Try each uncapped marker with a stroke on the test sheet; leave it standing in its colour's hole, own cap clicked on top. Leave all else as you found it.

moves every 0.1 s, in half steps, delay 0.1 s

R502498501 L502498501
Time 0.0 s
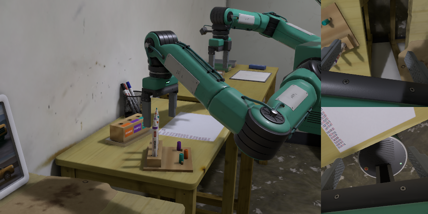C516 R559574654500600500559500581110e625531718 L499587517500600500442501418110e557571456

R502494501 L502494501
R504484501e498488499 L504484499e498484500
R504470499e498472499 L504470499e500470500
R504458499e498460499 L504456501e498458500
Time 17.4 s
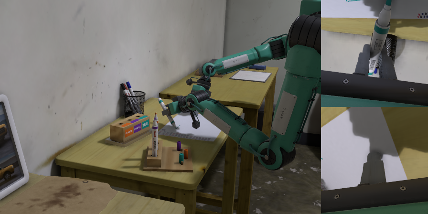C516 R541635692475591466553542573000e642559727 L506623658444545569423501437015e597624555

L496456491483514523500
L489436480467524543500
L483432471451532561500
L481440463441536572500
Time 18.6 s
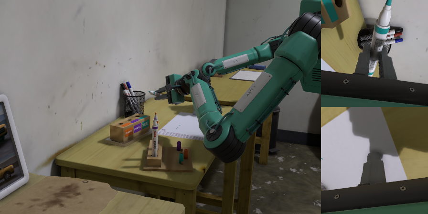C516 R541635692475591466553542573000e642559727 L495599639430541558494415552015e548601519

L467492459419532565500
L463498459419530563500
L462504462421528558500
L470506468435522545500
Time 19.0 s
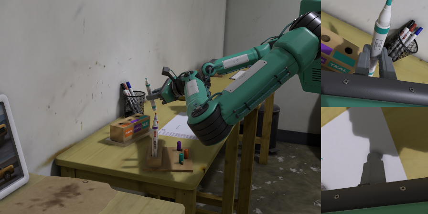C516 R541635692475591466553542573000e642559727 L487599631424538552540465585015e535584510

L478506477452514532500
L489504488475508516500
L497500497491502506500
hold
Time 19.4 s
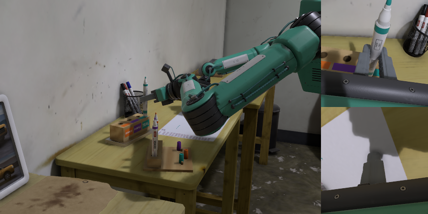C516 R541635692475591466553542573000e642559727 L483600627421537549552499585015e530577507

hold
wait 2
L502498501
hold
L502498501
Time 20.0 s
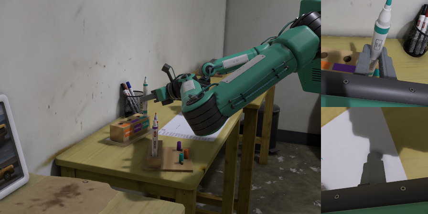C516 R541635692475591466553542573000e642559727 L483600627421537548552499585015e530577507

hold
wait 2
L493498506500502500500
L482500512
L471500517
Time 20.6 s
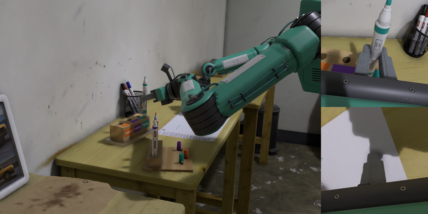C516 R541635692475591466553542573000e642559727 L482600628421537549552499585015e530577508

L468500520
L475500516
L484502512
hold
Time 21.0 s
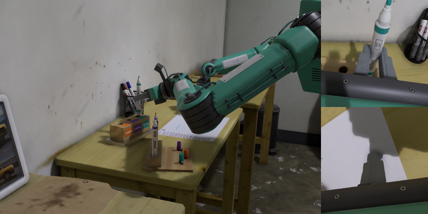C516 R541635692475591466553542573000e642559727 L476601632421537549553499585015e529577512

hold
L502498500
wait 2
L500502500502502500500
L500504500
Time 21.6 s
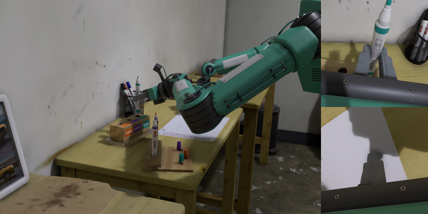C516 R541635692475591466553542573000e642559727 L476601632421537549553499585015e529577513

L500508498
L502510500
L502510500
L502512500
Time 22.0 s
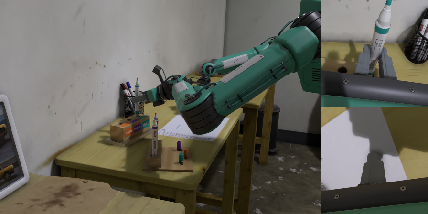C516 R541635692475591466553542573000e642559727 L475603632421536550553499585015e529577512

L502516500
L502520500
L499518502
L500510502
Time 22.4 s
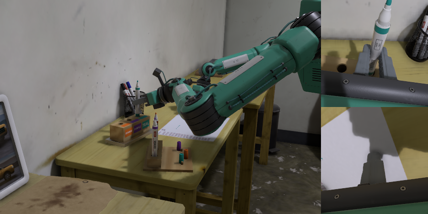C516 R541635692475591466553542573000e642559727 L475606632422537550553499585015e530578512

L502508500
R502504500 L502510500
L502510500
L502510500
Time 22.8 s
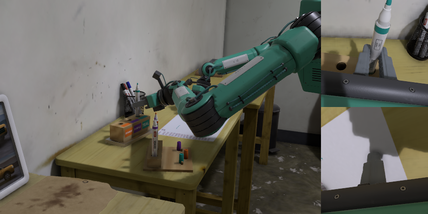C516 R541635692475591466553542573000e642559727 L475608632422537550553498585015e530579512

L500510500
L500510500
L502510500
L502510500
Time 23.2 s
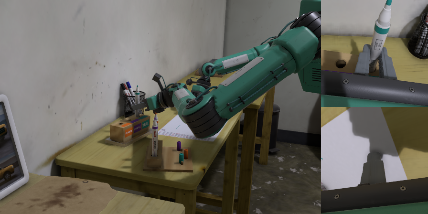C516 R541635692475591466553542573000e642559727 L475610632422537550553498585015e531580513

L502510501
L500510502
L500510500
L500508500
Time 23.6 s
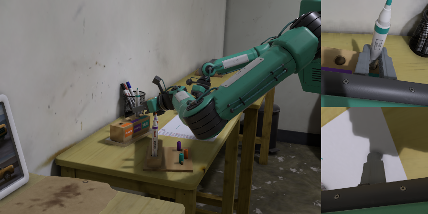C516 R541635692475591466553542573000e642559727 L475613632422537550553499585015e531581513

L502508500
L502510501
hold
hold
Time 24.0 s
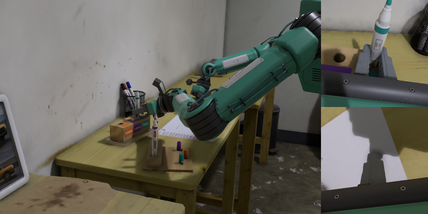C516 R541635692475591466553542573000e642559727 L476615632422537550553499585015e532582513

L500502500500500500521
hold
hold
L502498500
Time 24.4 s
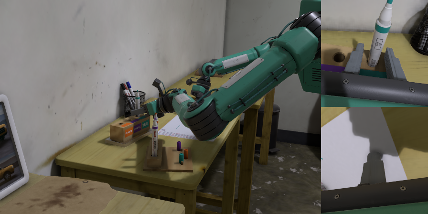C516 R541635692475591466553542573000e642559727 L475615632422537550553499585036e532582513

L505496497
L518492489
L536486477500498500500
L558482457500496500500
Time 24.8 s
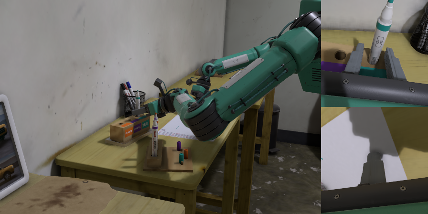C516 R541635692475591466553542573000e642559727 L478615631422537550553499585036e532582512

L573478435500490502500
L574482408503478503500
L566484389504468507500
L560484381502462508500
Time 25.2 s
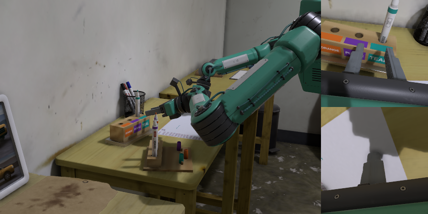C516 R541635692475591466553542573000e642559727 L491611615416535541544498590036e536582502

L557484379502460508500
L556486375502460508500
L551490372502462508500
L541494371502468508500
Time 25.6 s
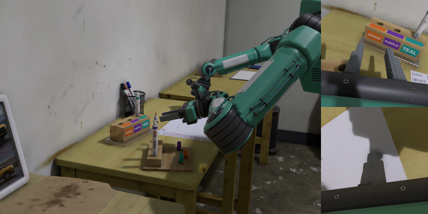C516 R541635692475591466553542573000e642559727 L504608587406530515515499599036e546581487

L530498376499476506500
L515502400499486504500
L504504431500492502500
L499502463
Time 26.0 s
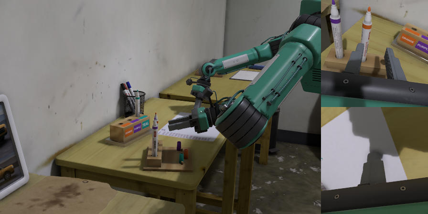C516 R541635692475591466553542573000e642559726 L508608567404527504504499600036e549573476

hold
hold
hold
L492508500
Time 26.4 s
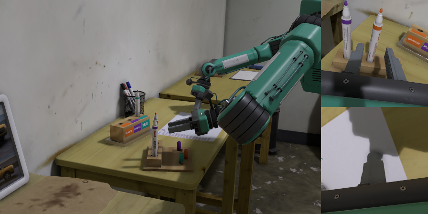C516 R541635692475591466553542573000e642559727 L508608564404527503503499600036e549569473

L480518501
L466528502498500500500
L457534502
L455532503
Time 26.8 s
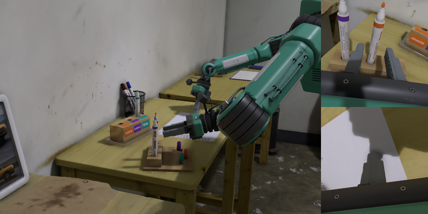C516 R541635692475591466553542573000e642559726 L502613564404527503503499600036e549570474

L459526502
L471514501
L484506500
hold
